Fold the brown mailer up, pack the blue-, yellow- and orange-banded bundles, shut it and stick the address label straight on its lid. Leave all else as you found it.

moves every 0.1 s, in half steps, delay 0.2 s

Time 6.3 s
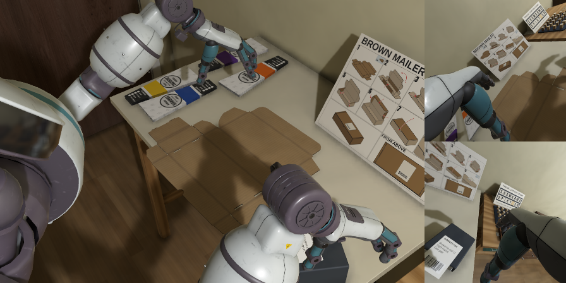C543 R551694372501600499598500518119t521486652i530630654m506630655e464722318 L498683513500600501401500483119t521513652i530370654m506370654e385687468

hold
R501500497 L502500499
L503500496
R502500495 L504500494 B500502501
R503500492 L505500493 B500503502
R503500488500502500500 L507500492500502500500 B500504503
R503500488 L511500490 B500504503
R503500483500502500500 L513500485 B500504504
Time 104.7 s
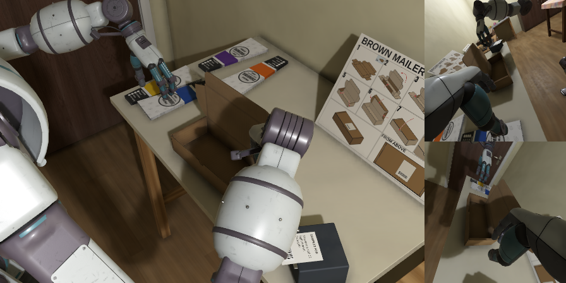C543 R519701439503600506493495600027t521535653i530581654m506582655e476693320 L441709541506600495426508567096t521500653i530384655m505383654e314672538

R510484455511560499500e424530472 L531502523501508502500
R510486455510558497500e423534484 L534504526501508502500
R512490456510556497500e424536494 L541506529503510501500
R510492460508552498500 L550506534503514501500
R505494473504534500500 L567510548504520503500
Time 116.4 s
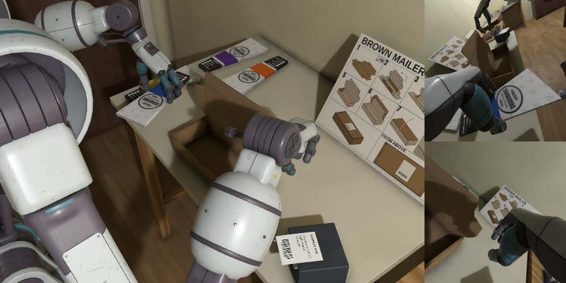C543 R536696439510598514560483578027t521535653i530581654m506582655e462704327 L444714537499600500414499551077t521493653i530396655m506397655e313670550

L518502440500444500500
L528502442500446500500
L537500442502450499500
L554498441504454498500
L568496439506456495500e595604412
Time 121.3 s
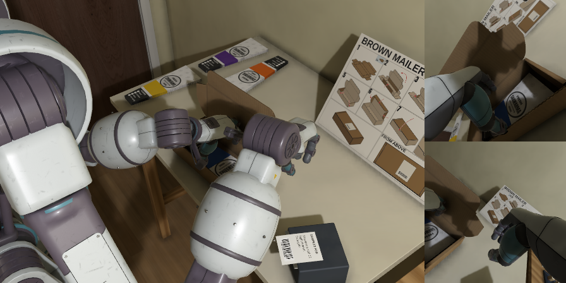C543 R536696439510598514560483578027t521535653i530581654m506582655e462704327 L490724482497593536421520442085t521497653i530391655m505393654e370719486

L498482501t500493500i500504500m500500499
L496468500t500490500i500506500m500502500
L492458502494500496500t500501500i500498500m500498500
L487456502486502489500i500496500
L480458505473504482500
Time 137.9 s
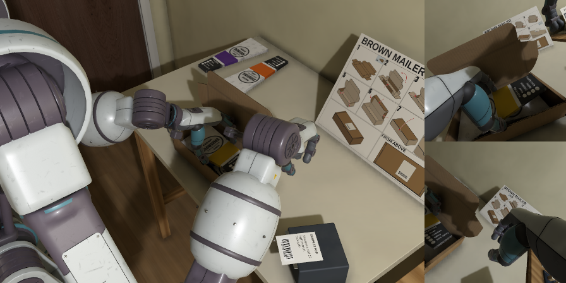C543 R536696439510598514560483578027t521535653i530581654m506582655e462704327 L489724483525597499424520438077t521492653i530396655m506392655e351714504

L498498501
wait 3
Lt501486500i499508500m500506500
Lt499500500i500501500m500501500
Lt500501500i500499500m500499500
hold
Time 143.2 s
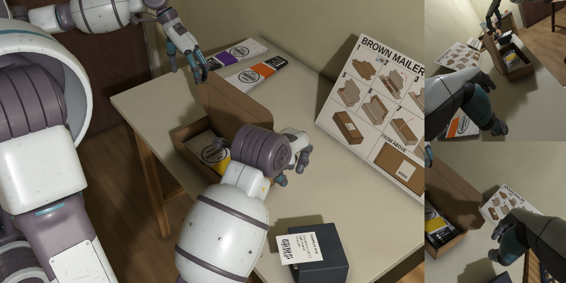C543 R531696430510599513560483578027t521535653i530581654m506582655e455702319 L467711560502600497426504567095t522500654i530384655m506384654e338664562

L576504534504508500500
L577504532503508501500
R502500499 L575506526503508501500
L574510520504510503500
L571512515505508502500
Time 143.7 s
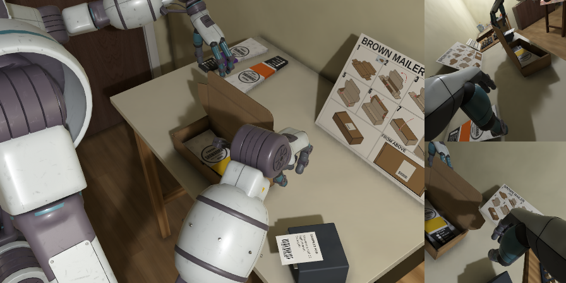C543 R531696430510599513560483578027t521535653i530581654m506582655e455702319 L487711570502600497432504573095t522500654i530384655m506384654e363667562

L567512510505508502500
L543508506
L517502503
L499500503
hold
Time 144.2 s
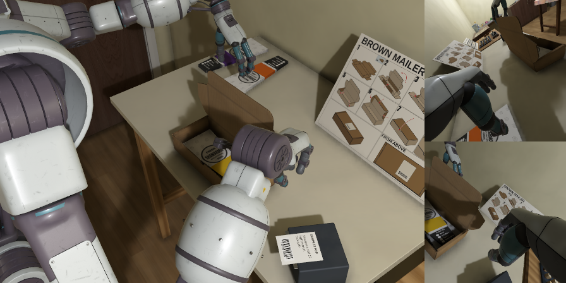C543 R531696430510599513560483578027t521535653i530581654m506582655e455702319 L502714573500600499437501578095t522500654i530384655m506384654e385665560

hold
hold
hold
R497498499 L502502499
hold
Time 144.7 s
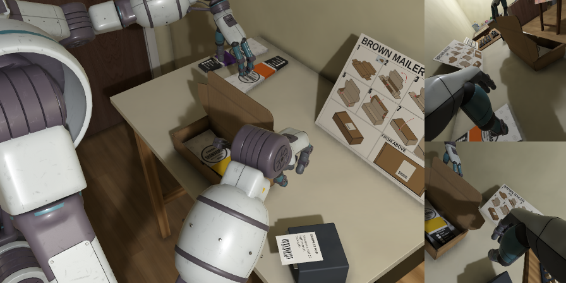C543 R531696430510599513560483578027t521535653i530581654m506582655e455702319 L501714573500600499437501577095t522500654i530384655m506384654e384665560

hold
hold
R500500500
B506501500
B519503500
L502502504 B535505500
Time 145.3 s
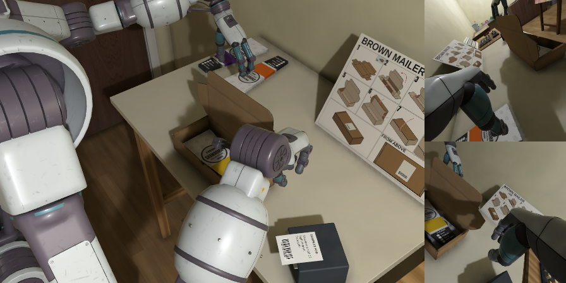C543 R531696430510599513560483578027t521535653i530581654m506582655e455702319 L502714573500600499437501577095t522500654i530384655m506384654e385665559

B549507500
B556508500
B556509500
B549508500
R493496495 B536505500
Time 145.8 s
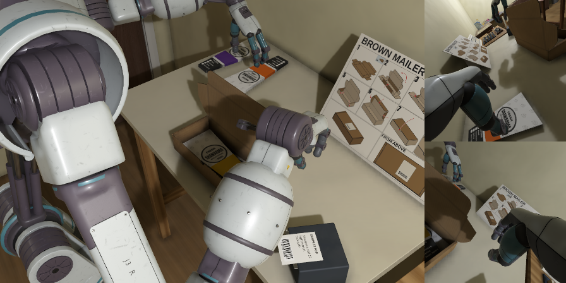C543 R546696445510599513560483578027t521535653i530581654m506582655e467702332 L516715589500600499437501577095t522500654i530384655m506384654e397665572

B519502500
hold
hold
hold
hold
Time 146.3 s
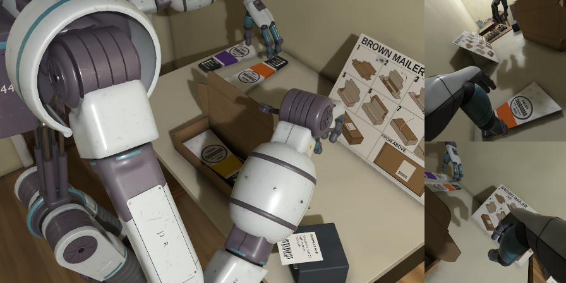C543 R555696455510599513560484578027t521535653i530581654m506582655e478702344 L525715598500600499437501577095t522500654i530384655m506384654e408665584

hold
hold
hold
hold
hold
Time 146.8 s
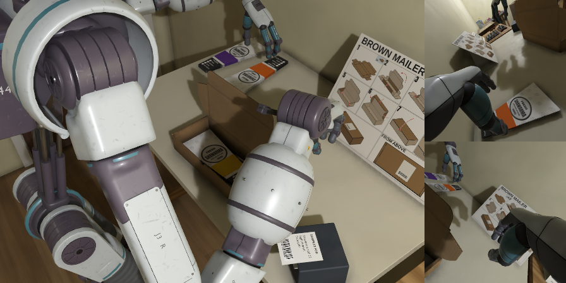C543 R554696454510599513560483578027t521535653i530581654m506582655e478702343 L525714598500600499437501577095t522500654i530384655m506384654e408665584

hold
L501538502
L500574500
L498590496
L501570497
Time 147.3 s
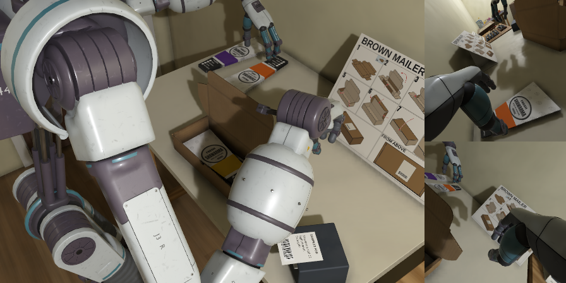C543 R554696454510599513560483578027t521535653i530581654m506582655e478702343 L525718598500600499437501577095t522500654i530384655m506384654e408665583

L502552499
L500542500
L500534500
L500526500
L500520500
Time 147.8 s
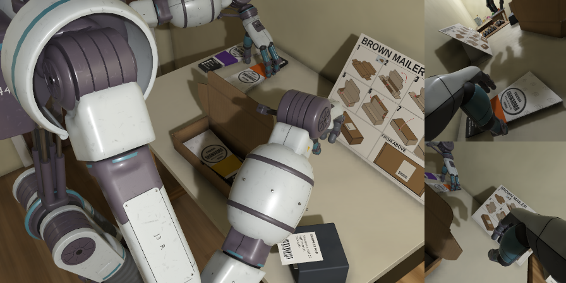C543 R554696454510599513560483578027t521535653i530581654m506582655e478702343 L525734597500600499437501577095t522500654i530384655m506384654e410671579

L500514500
hold
hold
hold
hold
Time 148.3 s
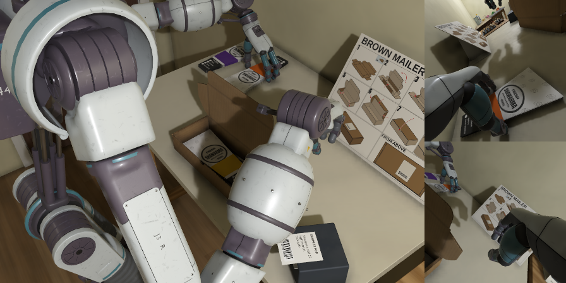C543 R554696454510599513560483578027t521535653i530581654m506582655e478702343 L525738597500600499437501578095t522500654i530384655m506384654e411672578

hold
hold
hold
L498500501
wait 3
L500502500m500502500
L500506500t500497500i500504500m500505500
Lt500493500i500507500m500509500
Lt500490500i500510500m500510500
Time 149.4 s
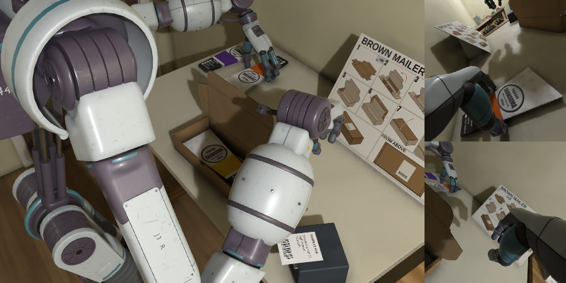C543 R554696454510599513560483578027t521535653i530581654m506582655e478702343 L524738598500600499437501578095t522500654i530384655m506385654e411672578

Lt500489500i500511500m500511500
Lt500489500i500504500m500505500
Lt499500500i500499500m500499500
Lt500490501i499505500m500501500
Lt501481500i499512499m500505499
Lt501472499i499517499m500509499
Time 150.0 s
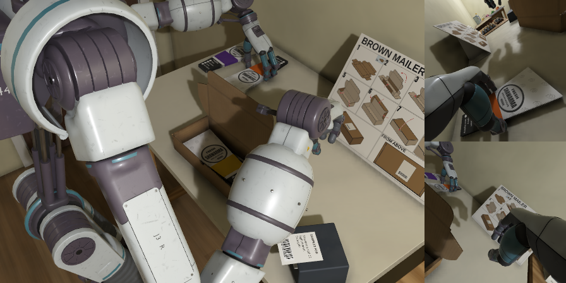C543 R554696454510599513560483578027t521535653i530581654m506582655e478702343 L524738598500600500437500578080t522495653i530393655m506395654e411672578

Lt501473498i500516499
Lt501471498i500517499m500508499
hold
L502492499t501472498
L502472499
L500450500
L497438504e487476519
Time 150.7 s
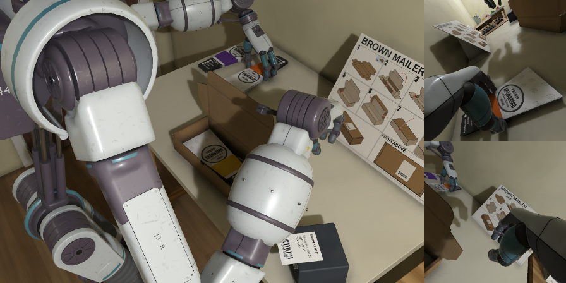C543 R554696454510599513560483578027t521535653i530581654m506582655e478702343 L524737598500600500437500578076t521493654i530395655m506397654e411672578

L489436510
L482434522
L472432538
L463430549
L468444544
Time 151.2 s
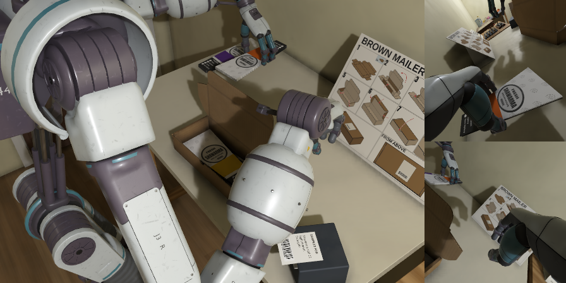C543 R554696454510599513560483578027t521535653i530581654m506582655e478702343 L522721601501600500437501577076t521493654i530395655m506397654e407667582

L483472524
hold
L502500499
L502498499501500502500
hold
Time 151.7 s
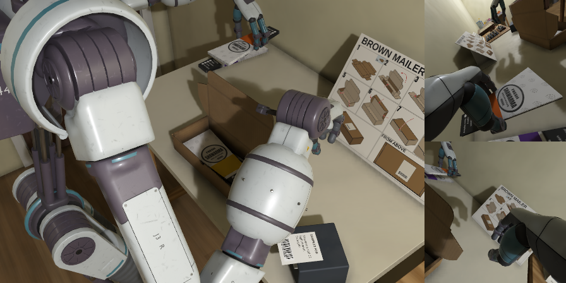C543 R554696454510599513560483578027t521535653i530581654m506582655e478702343 L517712608501600499437501577076t521493654i530395655m506397654e403663586

B499500500
B493499500
B481498500
B467496500
B454494500
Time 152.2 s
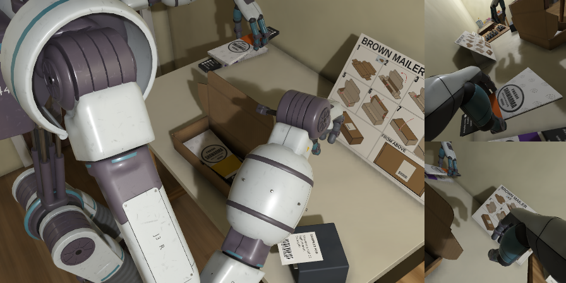C543 R553696454510599513560483578027t521535653i530581654m506582655e477702343 L516713607500600499437500577076t521493654i530395655m506397654e403663586

B444492500
B437491500
B434491500
B435492500
B439492500
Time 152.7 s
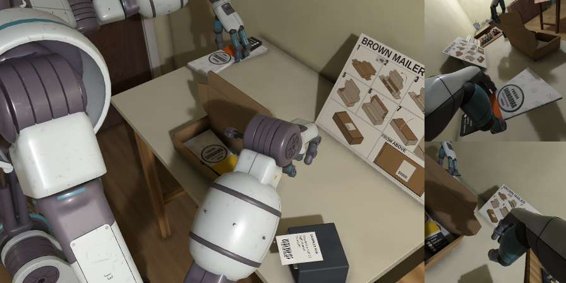C543 R534696434510599513560483578027t521535653i530581654m506582655e461702326 L498712588500600500437500577076t521493654i530395655m506397654e387663569

B445493499
B455494499
B467496500
B481497500
hold
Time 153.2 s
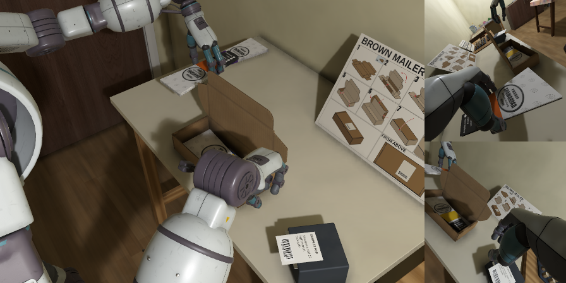C543 R515695415511598514560483578027t521535653i530581654m506582655e439702305 L479712568500600500437500578076t521493654i530395655m506397654e365663548

hold
hold
hold
hold
hold
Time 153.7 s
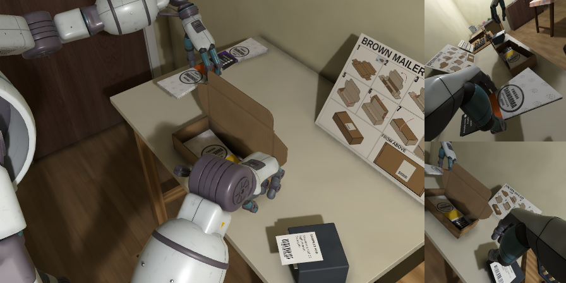C543 R513696413510599513560483578027t521535653i530581654m506582655e436702301 L476713566500600500437500578076t521493654i530395655m506397654e362663544

hold
hold
hold
hold
L457500480500494500500
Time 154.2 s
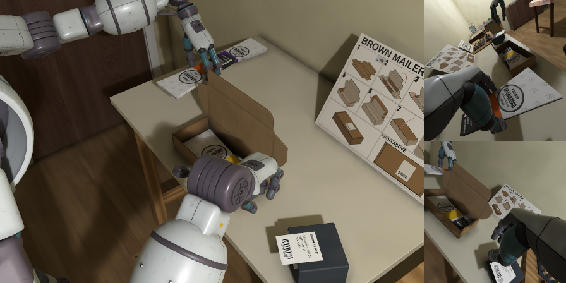C543 R513696412510599513560483578027t521535653i530581654m506582655e436702301 L476712565500600500437500578076t521493654i530395655m506397654e362663544

L417502462500486500500
L395506453500482500500
L403502451499480498500
L417504451498476501500
L429506454498474501500
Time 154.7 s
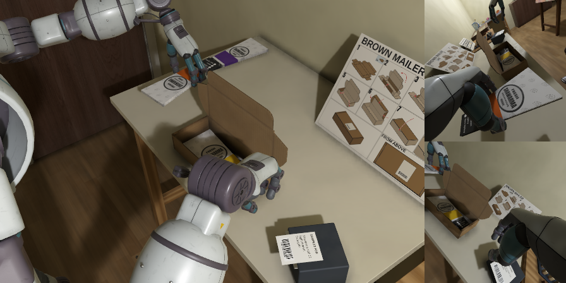C543 R512696412510599514560483578027t521535653i530581654m506582655e436702301 L461713558500600501430500571076t521493654i530395655m506397654e345666545

L443504459498472501500e403488496
L451502463497470499500
L465502459498464501500
L477502451498460501500
L491502440498454501500
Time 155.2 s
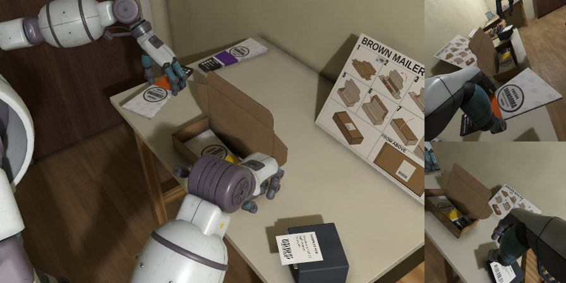C543 R513696412510599514560483578027t521535653i530581654m506582655e436702301 L446714547500600501415500552076t521493654i530395655m506397654e318665544

L502500430501450502500
L514500422501448502500
L525500422500448500500
L533500425500450500500
L542498426500454500500
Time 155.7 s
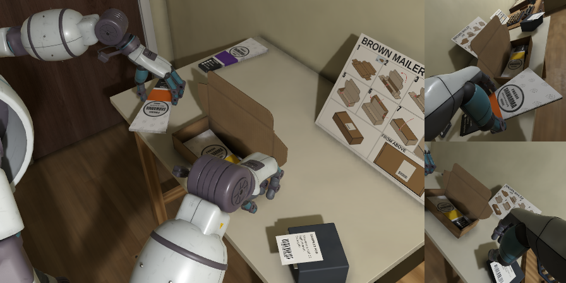C543 R512696412510599513560483578027t521535653i530581654m506582655e436702301 L446714531498600500401498512076t521493654i530395655m506397654e309666540

L551496427502458499500
L559498423505460496500
L567498417507460492500
L577496410510462489500
L587494403512462488500
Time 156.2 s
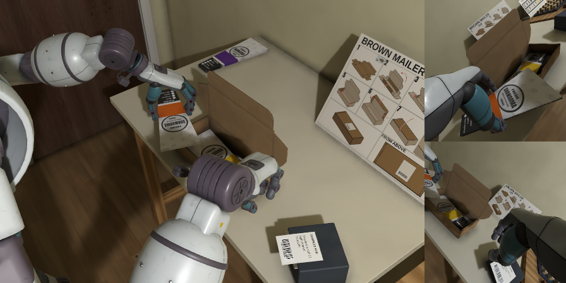C543 R512696412510599513560483578027t521535653i530581654m506582655e436702301 L458714512501600501404501473076t521493654i530395655m506397654e321684530

L594492400514464487500
L602492398515466484500
L600492403515468484500e624548398
L566496435511480490500
L527498474507492497500
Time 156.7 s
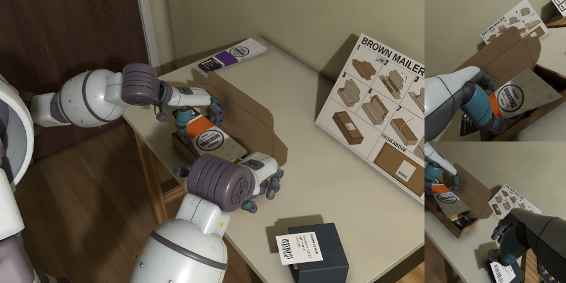C543 R513696412510599513560483578027t521535653i530581654m506582655e436702301 L481712489511599512418516445076t521493654i530395655m506397654e349704506

L502502499
hold
hold
hold
L503500496
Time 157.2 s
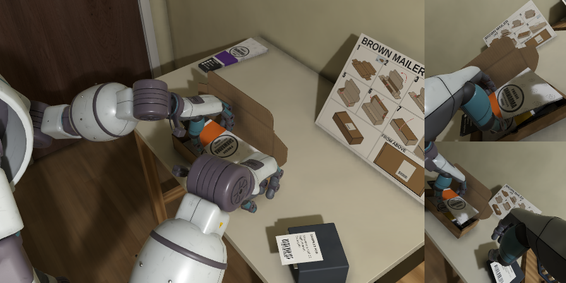C543 R512696412510599513560483578027t521535653i530581654m506582655e436702301 L486712483513598517422521441076t521493654i530395655m506397654e359707498

L504502498
hold
hold
hold
hold
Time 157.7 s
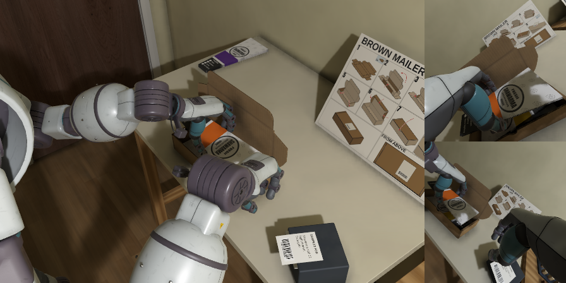C543 R512696412510599513560483578027t521535653i530581654m506582655e436702301 L487712483513598517422521441076t521493654i530395655m506397654e360707498

L504508498502498504500
L506516499505496506500
L509520500506496508500
L508522503505498506500
L505522502t503473498
L504524503
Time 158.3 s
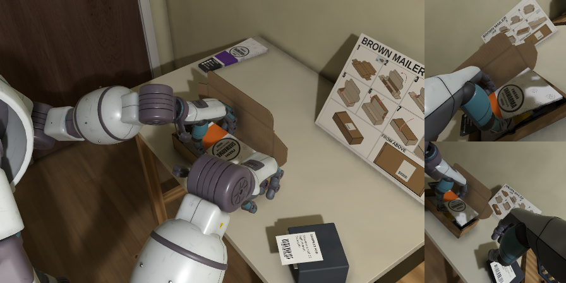C543 R512696412510599513560483578027t521535653i530581654m506582655e436702301 L488715483509598520422520440076t521493654i530395655m506397654e362707497

L504522503
L504524503
L503526501
L501524502
L501514502
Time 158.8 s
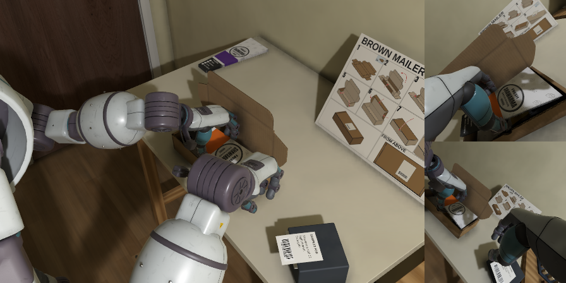C543 R512696412510599513560483578027t521535653i530581654m506582655e436702301 L489721484508597521422519440076t522493654i530395655m506397654e362708495

hold
hold
Lt500473498
hold
hold
L500500500
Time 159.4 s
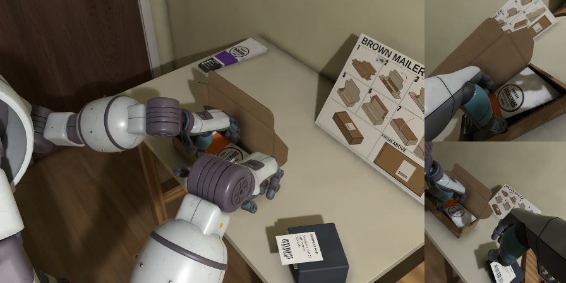C543 R512696412510599513560483578027t521535653i530581654m506582655e436702301 L489724484508597521422519440076t522493654i530395655m506397654e360708495

L498500501
hold
L499498503
L501498502
hold
hold
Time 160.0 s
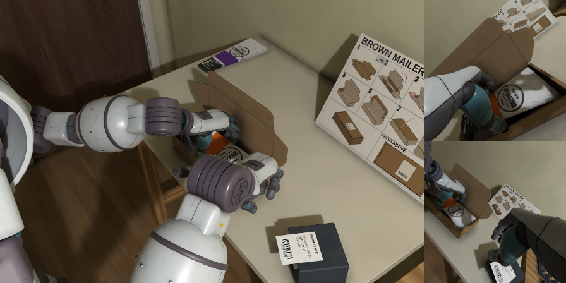C543 R512696412510599513560483578027t521535653i530581654m506582655e436702301 L489724484508597521422519440076t522493654i530395655m506397654e360708495

L500500500t500486500i500509500m500504500
Lt500499500i500501500m500501500
Lt500501500i500499500m500499500
hold
Lt500501500i500499500m500499500
Li500499500m500499500
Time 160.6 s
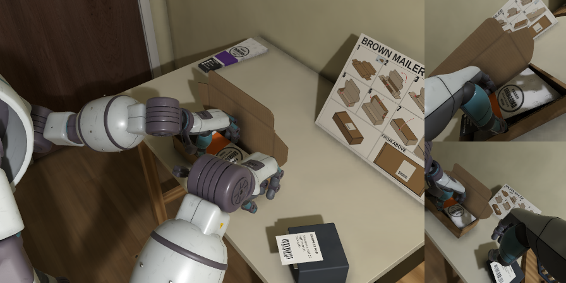C543 R512696412510599513560483578027t521535653i530581654m506582655e436702301 L489724484508597521422519440078t521494654i530394655m505396655e360708495

Lt500504500i500497500m500496500
Lt500505500
hold
Lt500506500
hold
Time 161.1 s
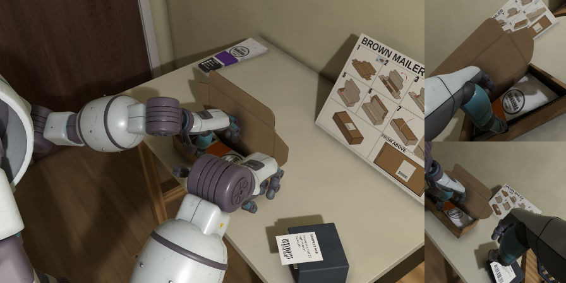C543 R512696412510599513560483578027t521535653i530581654m506582655e436702301 L489724484508597521422519440081t521494654i530391655m505394655e360708495

Lt500506499m500498499
Lt500506499
Lt500503499i500498500m500495500
L499490498i500499500m500496501
L497476499t500498500i500502500m500498501e511494508
L494460501t500497500i500503500e511492513
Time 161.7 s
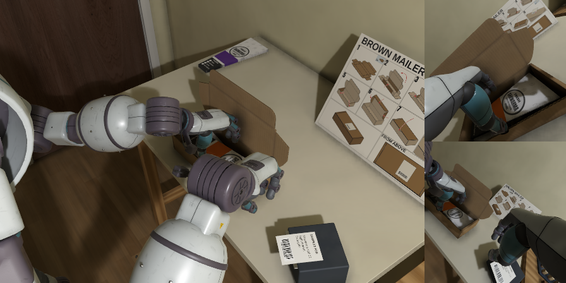C543 R512696412510599513560483578027t521535653i530581654m506582655e436702301 L489724484508597521422519440084t521496654i530390655m505393654e360708495

L490454503497500499500t500499500i500499500m500498500e506492513
L486452502491502495500e490496511
L478450504486504489500e472496516
L477460502486506489500
L486478502
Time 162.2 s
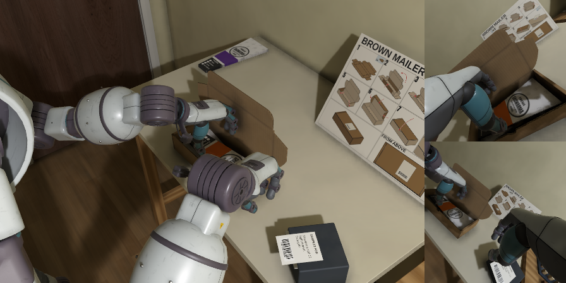C543 R513696412510599513560483578027t521535653i530581654m506582655e436702301 L487715484510598518422519440085t522495654i530390655m505389655e361707497

hold
hold
L502500499
R500496504t500498500i500502500m500502500 L495496504497500499500t500499500i500501500m500502500
R503472530498504501500 L471486532490502494500t500496500i500504500m500505500
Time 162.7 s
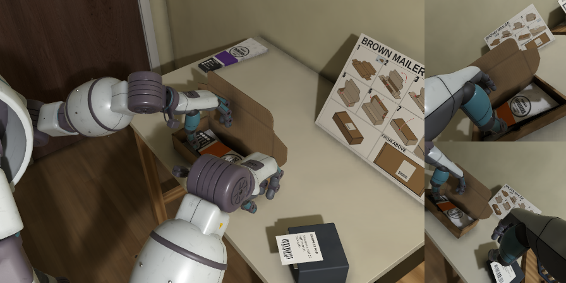C543 R512696412510599513560483578027t521535653i530581654m506582655e436702301 L485710484515598512422519441086t522495653i530389655m505389655e356707499

R508446558496508502500 L443476563482504486500t500492500i500507500m500508500
R509434580495512503500 L430472580477506484500t500490500i500510500m500510500e382478554
R504438587495512504500 L431474582474506483500t500489500i500511500m500511500e380468555
R501444586495510504500 L437476577475504485500t500490500i500511500m500511500e386464550
R501448586495510504500 L442478570478504486500t500491500i500511500m500511500
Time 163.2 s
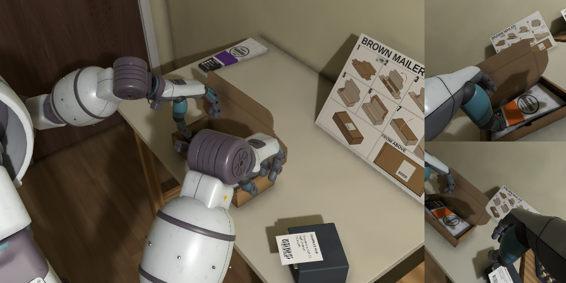C543 R514687421510599511564485575030t521533653i530583654m506584655e449703312 L476706493522598502422519441072t522489653i530396655m505396655e342705506

R498456588495510504500 L448480563478504486500t500491500i500511500m500511500
R496464593497508504500 L453484560479504488500t500491500i500511500m500511500
R494474598497508504500 L458488556479504488500t500490500i500506500m500506500
R493484601495508504500 L463492549480504490500t500495500m500502500
R487494613495510504500 L471498541480504490500t500495499i500506499m500504499
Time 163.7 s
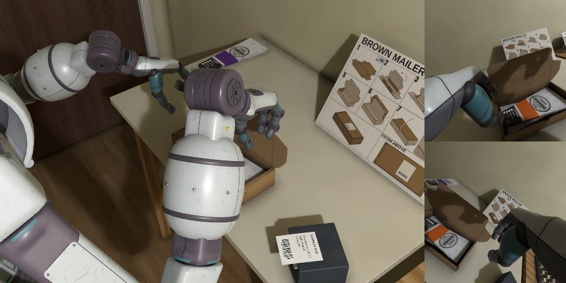C543 R514675443507600507571490570031t521533653i530583654m506584655e468702341 L463700510533593482421516440040t522474654i530414655m505414655e316695516

R482498624495510504500 L478500537480502492500t499499500i500503500m500502500
R475500638495508504500 L487502537483502493500t499497500
R473500642495508504500 L495504540483502493500t500494499i500503499m500502499
R472500627497508504500e507472607 L505506542481502493500t500498500i500499500m501500500
R477502600499506503500e518468571 L513508545482500495500
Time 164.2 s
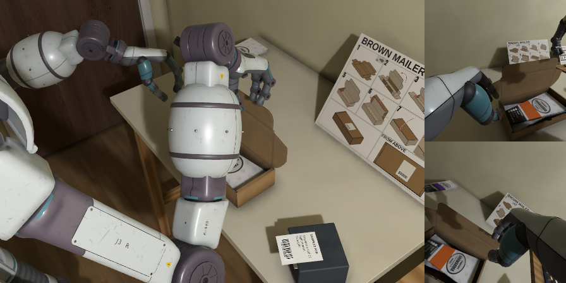C543 R510673473502600502577497564031t521533653i530583654m506584655e474698373 L456698519539586466421513440028t521468653i530420655m505418655e303687520

R489504556e516478532 L521506548482500495500m500499500
R497512521e501496506 L528508549485502496500
R499526503e489510487 L535512550485502496500
R500540500 L539516550484500499500
R500552500 L546522549484500499500
